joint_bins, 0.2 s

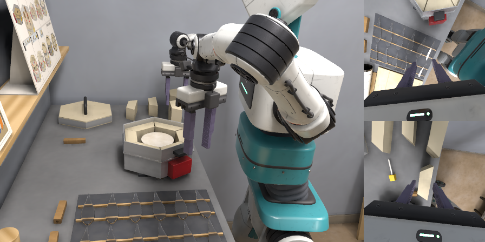R joints 113 89 -107 119 -87 95 -69, 343 -419 987, 0 0 -100, -99 -15 0, 58. L joints 138 41 -111 134 -55 76 32, 278 140 1077, 0 0 -100, -77 -64 0, 53. Torso joints 392. Base. Camera 342 937 1493, -2 -92 -40, -100 -1 7

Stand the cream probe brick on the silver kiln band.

121 129 124 129 122 118 128 115 128 128 128 128 128 128 128 105 128 128 128 128
